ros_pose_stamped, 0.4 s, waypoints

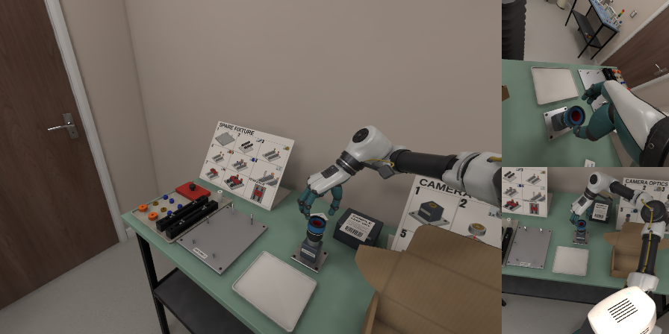R 432 -476 1038, -1 -1 -100, 38 92 -1, 56, tips 14 11 125, 24 83 126, 6 81 125, -10 42 57, -22 41 51. Base. Camera 113 -53 1418, 76 -46 -45, -50 -86 4
pose: {position: {x: 0.4325, y: -0.4765, z: 1.0383}, orientation: {x: -0.196, y: -0.981, z: 0.006, w: 0.002}}
gripper: {position: 0.0557}
thumb: {thumb_x: 0.0143, thumb_y: 0.0111, thumb_z: 0.1245}
index: {index_x: 0.0243, index_y: 0.0825, index_z: 0.1257}
middle: {middle_x: 0.0064, middle_y: 0.0812, middle_z: 0.1251}
ring: {ring_x: -0.0097, ring_y: 0.0416, ring_z: 0.0568}
little: {little_x: -0.0220, little_y: 0.0415, little_z: 0.0511}
base: {forward: 0.0000, left: 0.0000, turn_left: 0.000}

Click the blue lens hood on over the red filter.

pose: {position: {x: 0.3757, y: -0.4388, z: 1.0823}, orientation: {x: -0.106, y: -0.993, z: -0.011, w: 0.050}}
gripper: {position: 0.0646}
thumb: {thumb_x: 0.0148, thumb_y: 0.0069, thumb_z: 0.1245}
index: {index_x: 0.0242, index_y: 0.0866, index_z: 0.1255}
middle: {middle_x: 0.0063, middle_y: 0.0857, middle_z: 0.1250}
ring: {ring_x: -0.0097, ring_y: 0.0403, ring_z: 0.0649}
little: {little_x: -0.0207, little_y: 0.0390, little_z: 0.0586}
base: {forward: -0.0003, left: -0.0004, turn_left: 0.000}
